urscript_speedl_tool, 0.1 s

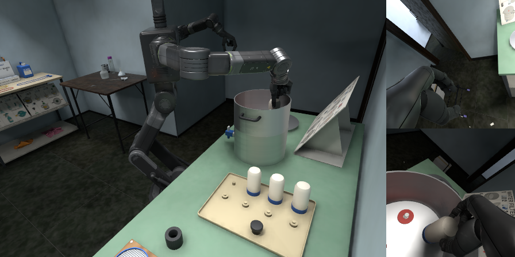R 319 397 913, -1 100 -1, 50 1 87, 27, tips 14 17 124, 15 75 126, 7 43 67, -10 40 59, -21 39 54. L 217 301 1595, 0 100 0, -100 0 -2, 26, tips 15 -26 124, 24 -67 125, 6 -67 125, -10 -41 66, -21 -39 60. Base. Camera 641, -4 48 88, 100 8 0

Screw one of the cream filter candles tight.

speedl(in_tool([0.002, -0.001, 0.004, -0.01, 0.01, 1.45]), a=5) # right
rq_move(223) # right
set_thumb([0.000, 0.000, 0.000]) # right
set_index([0.000, 0.000, 0.000]) # right
set_middle([0.000, 0.000, 0.000]) # right
set_ring([0.000, 0.000, 0.000]) # right
set_little([-0.003, 0.007, -0.012]) # right
speedl(in_tool([0.000, 0.000, 0.000, 0.00, 0.00, 0.00]), a=5) # left
rq_move(187) # left
set_thumb([0.000, 0.000, 0.000]) # left
set_index([0.000, 0.000, 0.000]) # left
set_middle([0.000, 0.000, 0.000]) # left
set_ring([0.000, 0.000, 0.000]) # left
set_little([0.000, 0.000, 0.000]) # left
set_base([0.000, 0.000, 0.00])
